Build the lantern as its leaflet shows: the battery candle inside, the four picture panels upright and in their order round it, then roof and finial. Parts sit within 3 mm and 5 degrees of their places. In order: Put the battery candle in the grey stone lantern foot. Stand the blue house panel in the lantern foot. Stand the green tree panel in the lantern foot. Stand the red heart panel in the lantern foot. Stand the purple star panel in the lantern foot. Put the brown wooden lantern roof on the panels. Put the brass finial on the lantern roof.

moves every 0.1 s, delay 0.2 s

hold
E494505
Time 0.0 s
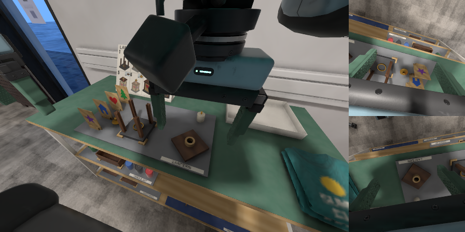C541 R509542284499600500403499526110e583503265 L423539298500600500404500527110e370497244 E516542

E481515
E471522
E475519
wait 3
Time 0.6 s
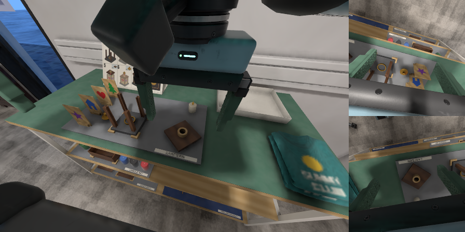C545 R504540285499600500401499517110e579501273 L417538291500600500402500518110e369496232 E511546

hold
hold
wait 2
Re499506504
Re498514508
Re496517510
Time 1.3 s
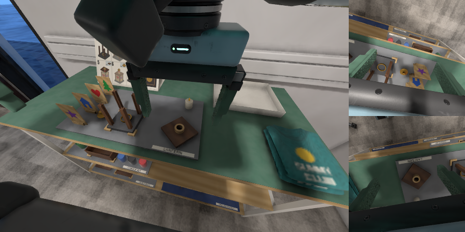C546 R503540285499600500401499515110e578501275 L416537289500600500401500516110e369496230 E510546

hold
hold
hold
hold
B501503500
B501507499
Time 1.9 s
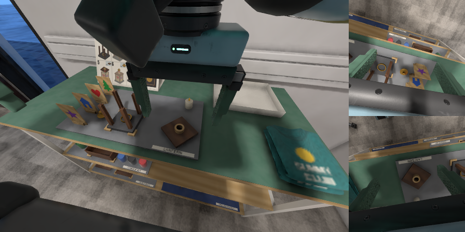C546 R503540285499600500401499515110e577506278 L416537290500600500401500516110e369496230 E510546

B502512499
B503516499
B504519499
B504522498
B505525498
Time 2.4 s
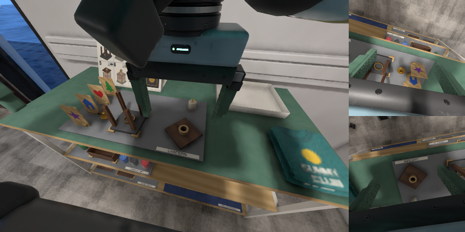C546 R503540285499600500401499515110e578506278 L416537290500600500401500516110e370496229 E510546

B506528498
B506531498
B506533497
B506534497
B507536497
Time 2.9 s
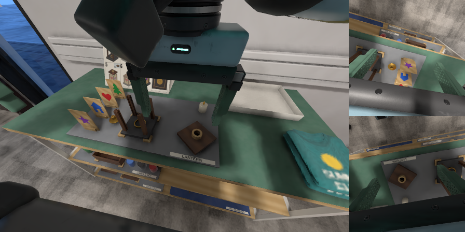C546 R503540285499600500401499515110e579506277 L416537289500600500401500516110e370496229 E510546

B507537497
B507537497
B508538497
B508538497
B507537497
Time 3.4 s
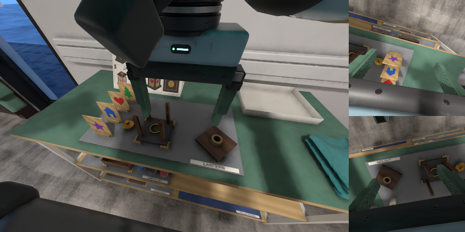C546 R503540285499600500401499515110e579506277 L416537290500600500401500516110e371496229 E510546

B507535497
B506533498
B506532498
B506530498
B505528497
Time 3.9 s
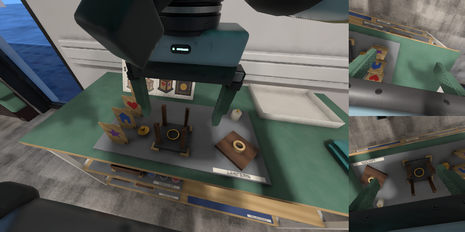C546 R503540285499600500401499515110e579506277 L416537290500600500401500516110e370496229 E510546

B505524498
B504521498
B503518499
B503514499
B502510499
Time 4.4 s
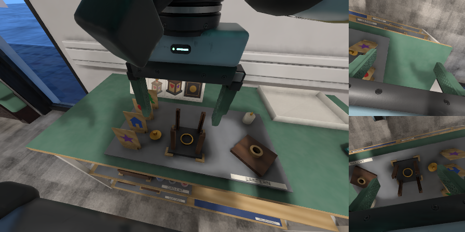C546 R503540285499600500401499515110e578506277 L416537290500600500401500516110e370496229 E510546

B501506499
hold
hold
hold
hold
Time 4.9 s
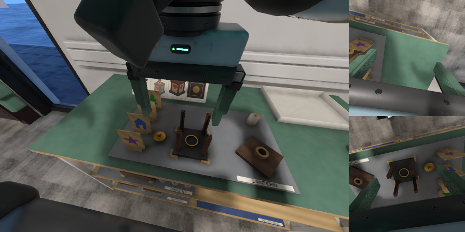C546 R503540285499600500401499515110e577506278 L416537290500600500401500516110e369496230 E510546

hold
R507504504500500500460
R516508509500500500460
R526513516500500500460e526501493
R533516520500500500469e531502491
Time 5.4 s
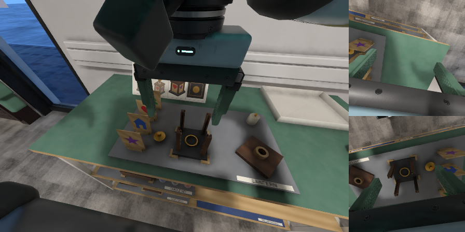C546 R505541286499600500401499515096e579507278 L416537290500600500401500516110e369496230 E510546

R538517522e531512494
R539520523e530518495
R540520525500501500500
R540519525
R540519524
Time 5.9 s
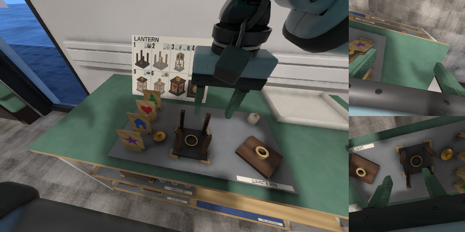C546 R524551298499600500401499515058e594512275 L416537289500600500401500516110e369496230 E510546

R540520523
R540520524
R540520524e519512490
R540520524
R540519524
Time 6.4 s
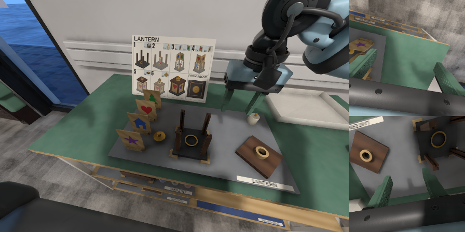C546 R546562312499600500401499516058e608522271 L416537289500600500401500516110e369496230 E510546

R540520524
R540520524500501500500
R540520524
R539519524
R537519523
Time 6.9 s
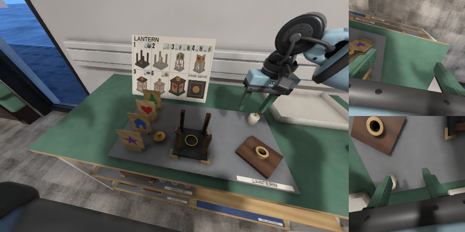C546 R568573326499600499401499516058e616529267 L416537289500600500401500516110e369496230 E510546

R533519520
R522517514501500499500
R513514508
R505507503
R501502501
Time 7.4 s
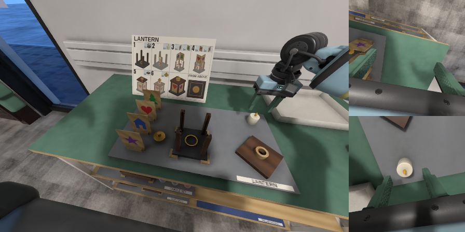C546 R584583336500600499401500516058e617535267 L416537289500600500401500516110e369496230 E510546

hold
hold
R500509500
R501518500500501500500e501505500
R501522500e502507498
R500520501e501507499
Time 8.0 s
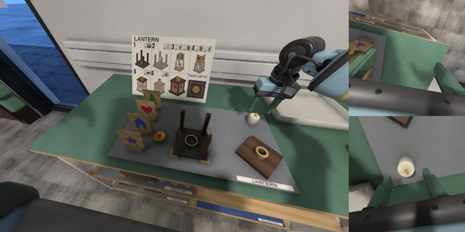C546 R585586337500600500401500516058e617537267 L416537289500600500401500516110e369496230 E510546

R500515500
R500508500
R500504500
hold
hold
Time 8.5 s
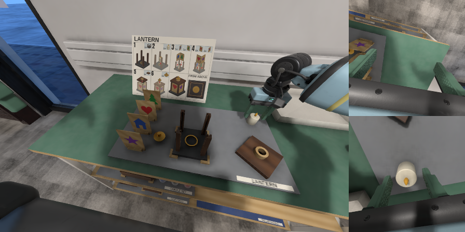C546 R585595337500600500401500517058e618540267 L416538290500600500401500516110e369496230 E510546

R500499500500500500460
R500499500500500500460
R500500500501500500460
R500500500500500500461
hold
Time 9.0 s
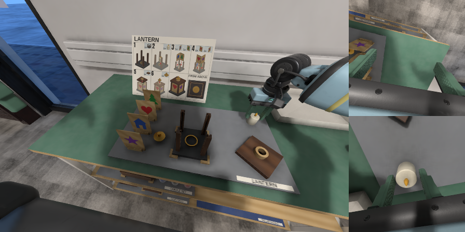C546 R585595337500600500401500517039e618540267 L416537290500600500401500516110e369496230 E510546

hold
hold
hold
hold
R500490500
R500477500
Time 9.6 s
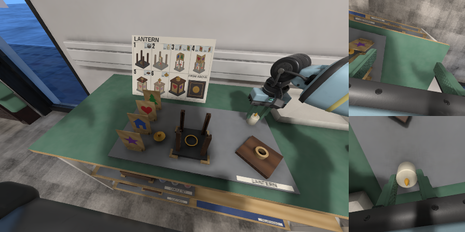C546 R585595337500600500401500517036e618540267 L416537290500600500401500516110e369496230 E510546

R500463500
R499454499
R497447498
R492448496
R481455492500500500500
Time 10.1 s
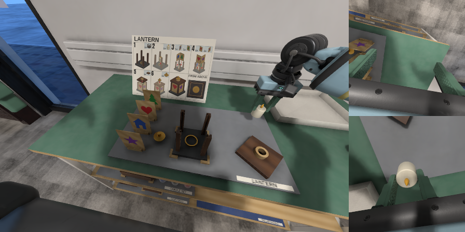C546 R585580337500600500402500517037e617534267 L416537290500600500401500516110e369496230 E510546

R468464488
R457478484e490479502
R451490481e490479501
R450498480
R449501481
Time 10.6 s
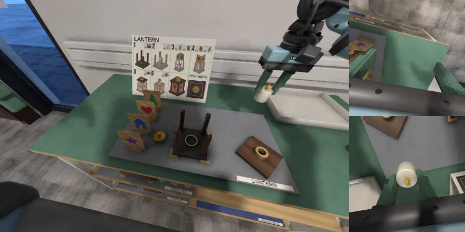C546 R572559332500600500402500517036e612522268 L416537290500600500401500516110e369496230 E510546

R449501481
R449500480
R449500481
R449500481e472491513
R450501481e472490511
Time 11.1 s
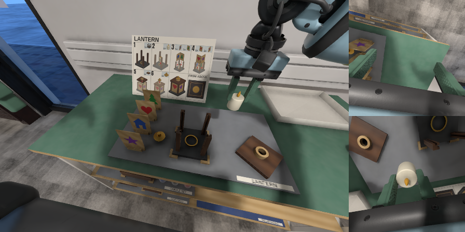C546 R544558320500600500402500517036e604518272 L416537289500600500401500516110e369496230 E510546

R452502482500499500500
R463509486
R475517491
R488525496
R496528499
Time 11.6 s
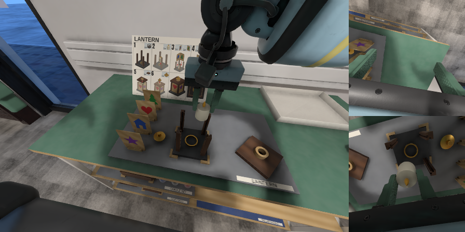C546 R519560310500600500401500516036e589515278 L416538290500600500401500516110e369496230 E510546

R499529500
R500529500
R501529500
R501528500e502511502
R500524500
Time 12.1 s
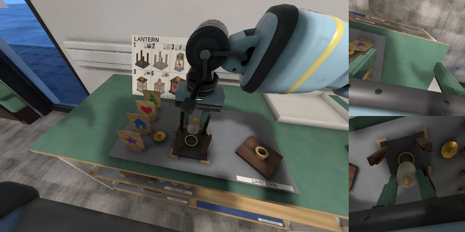C546 R515575308500600500401500516036e588522281 L416538290500600500401500516110e369496230 E510546

R500519501
R500511500
hold
R500500500
hold
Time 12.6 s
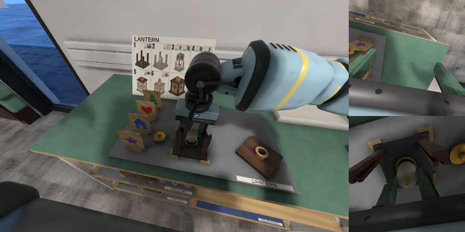C546 R515586308500600500401500516036e588528282 L416538290500600500401500516110e369496230 E510546

hold
R501502500
R501504499
R501505499
R500505500
R500505500
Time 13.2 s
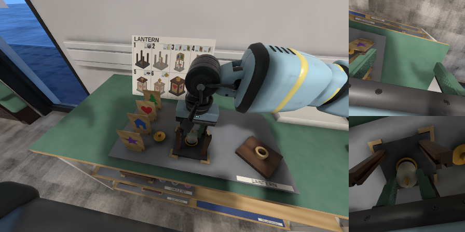C546 R515588308500600500401500516036e589528282 L416538290500600500401500516110e369496230 E510546

R500505500
R500505500
R500504500
R500502500
hold
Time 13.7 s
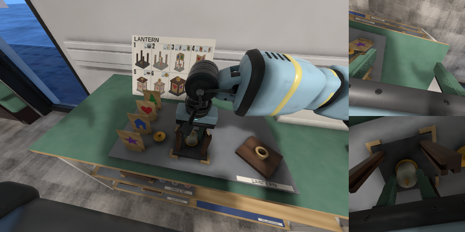C546 R516590308500600500401500516036e589530282 L416538290500600500401500516110e369496230 E510546

hold
R500502500500501500514
hold
hold
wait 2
R500499500
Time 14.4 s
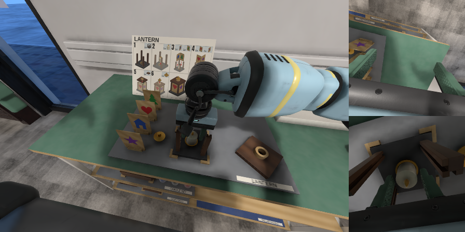C546 R516591308500600500401500517050e589530282 L416538290500600500401500516110e369496230 E510546

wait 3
R500490500
R500479500
R500471500
R500466499
R499462499500502500500
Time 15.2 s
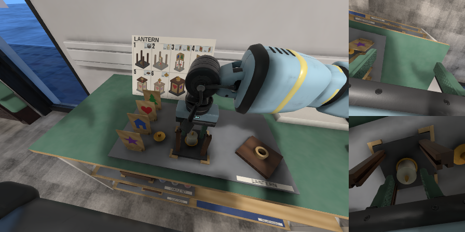C546 R515586308500600500401500517050e589528282 L416538290500600500401500516110e369496230 E510546

R502463499500505500500e499477494
R518470496500509500500
R534477493500513500500
R545487490499515500500
R550493489499515500510
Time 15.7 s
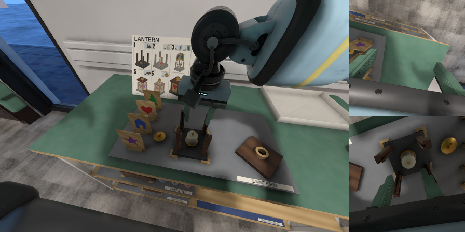C546 R519567307500600500403500525050e591518278 L416538290500600500401500516110e369496230 E510546

R552496490500514500500
R552496490500514499500e539500470
R551496489500514499500e536500468
R551496489500514500500e535505467
R551496489499513500500e532506466
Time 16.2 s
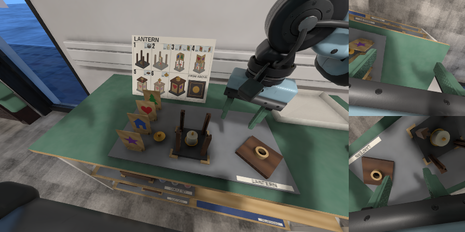C546 R546563303500600500414500550060e613517265 L416537289500600500401500516110e369496230 E510546

R551496490499514500500e529506465
R548497490500513500500
R543500491500512499500
R531505494499510499500
R518509497499507500500
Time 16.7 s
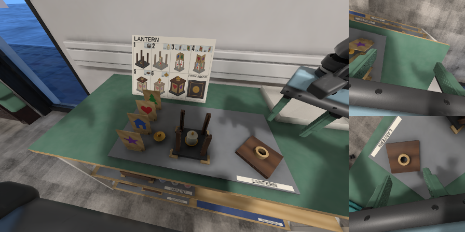C546 R574560297500600500430499571060e631521247 L416537289500600500401500516110e369496230 E510546

R507507499500503500500
hold
R500500500
R500500500
hold
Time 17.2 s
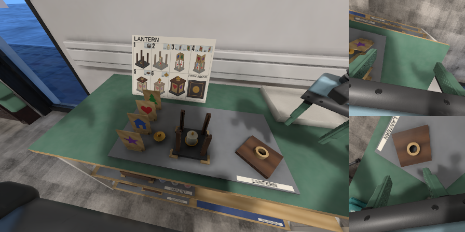C546 R583563296500600500438500578060e635524241 L416537289500600500401500516110e369496230 E510546

hold
L498500500500498499500
L496501501500496498500
L494502501501494497500
L492503501501491496500
L490503502500490496500
L489504503500488495500
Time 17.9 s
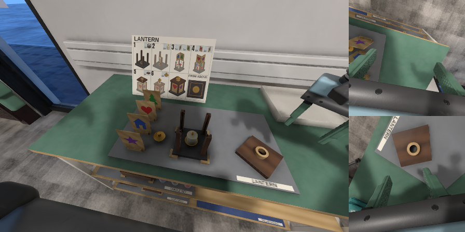C546 R583563296500600500438500578060e635524240 L414538290502600500401502510110e367498229 E510546

L489506503500487494500
L490508503499486493500
L490510504499485492500e489524499
L491511506498484492500e488528501
L493513507497483491500e490529504
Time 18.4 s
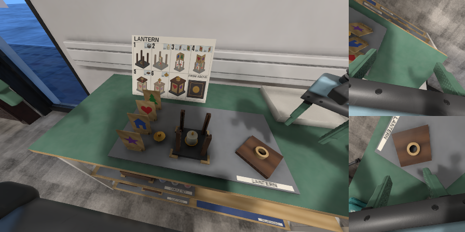C546 R583563296500600500438500578060e635524241 L409541291513599502402513486110e362507226 E510546

L495514508496484491500e491530506
L498515509495484491500e492531509
L502516510494485492500e494530513
L506516512493486492500e496529516
L510516514493486493500e499528521
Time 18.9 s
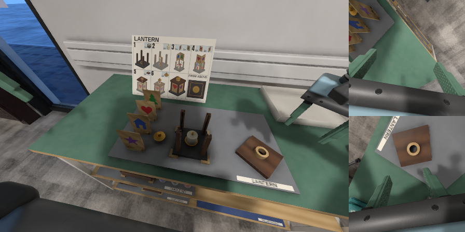C546 R583563296500600500438500578060e635524241 L405548295529596503415527456110e356523229 E510546

L513515515492487494500e500527525
L517514516491488495500
L521512516491489497500
Re499500500 L524511516491490499500e509515531
L526508516492491500500e510509532
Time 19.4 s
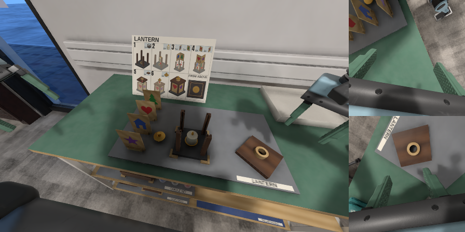C546 R583563296500600500438500578060e635524241 L411557303541591498433529432110e356538241 E510546

L528505516493491502500e512504532
L528504515493491504500e514501532
L527502513494492506500e516496532
L527501512495492507500e517492530
L526498511496492508500e517488527
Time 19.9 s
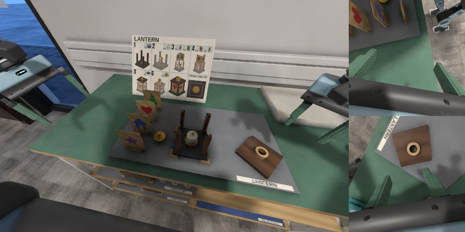C546 R583563296500600500438500578060e635524241 L426561312540591492447516417110e362543259 E510546

L524497511497492509500e518484526
L522497510499492509500e518484523
Re500499499 L519495508500491510500e517483519
L516494507501491510500e517480516
L513495507501492510500e515482513
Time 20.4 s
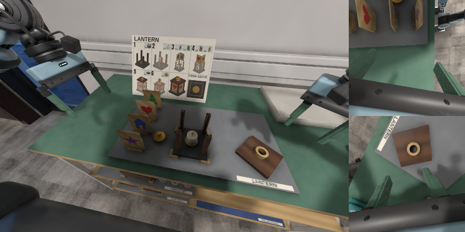C546 R583563296500600500438500578060e635524241 L439560318526596490458502409110e372536275 E510547

L511494507502492509500e515481511
L509495506502493508500e513482508
L507495505503493507500e512483506
L506495504503494506500e510487505
L505495503502495505500e509488504
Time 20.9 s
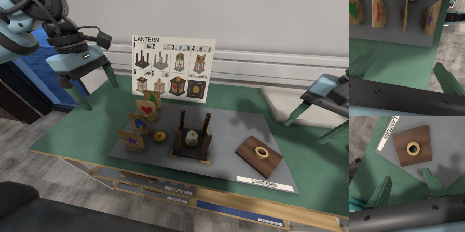C546 R583563296500600500438500578060e635524240 L447557322510599495473498404110e381526282 E510546

L503496503502496504500e508489503
L502498502502497503500e504493501
L501499501
hold
hold
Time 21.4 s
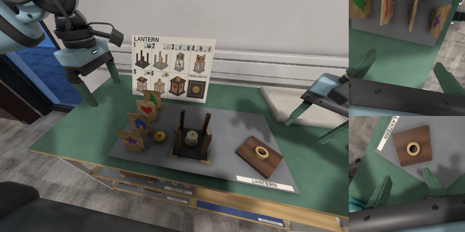C546 R583563296500600500438500578060e635524240 L449555324501600500482500402110e385520284 E510546

L507505498500500500460
L515511497500500501460
L524517496500500501460
L531523494500500500460
L533525494500500500460
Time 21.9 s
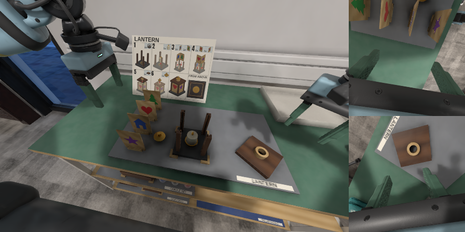C546 R583563296500600500438500578060e635524240 L452557323500600500483500402093e387520285 E510546

L530524494500500500460e519503513
L522520496e514502509
L513515497e507503505
L505508499
hold
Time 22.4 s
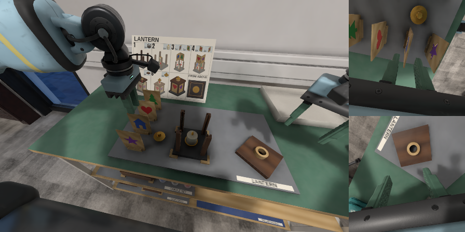C546 R583563296500600500438500578060e635524240 L468570321499600500483500402024e396522292 E510546

hold
hold
L501508499
L503517499
L502521499
